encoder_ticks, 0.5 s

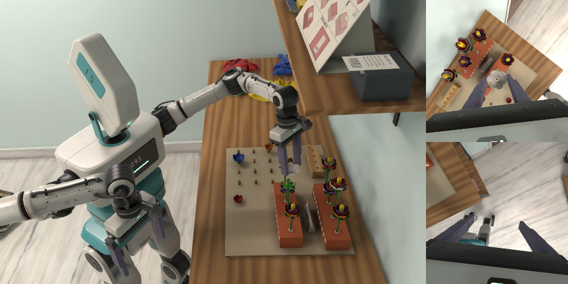R joints -31 137 57 105 132 -92 51, 384 -217 341, 0 0 -100, 0 -100 0, 128. L joints 122 46 -106 75 107 -95 17, 547 319 310, 14 -2 -99, -19 -98 0, 56. Torso joints 388. Base. Camera 945 -559 1164, -50 61 -61, 80 59 -8
1699,3612,2699,3240,3548,996,2624,128,3442,2566,841,2906,3266,963,2247,56,388,0,0,2048

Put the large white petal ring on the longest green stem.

1699,3612,2699,3241,3548,996,2624,128,3423,2602,839,2966,3250,990,2269,53,388,0,0,2048
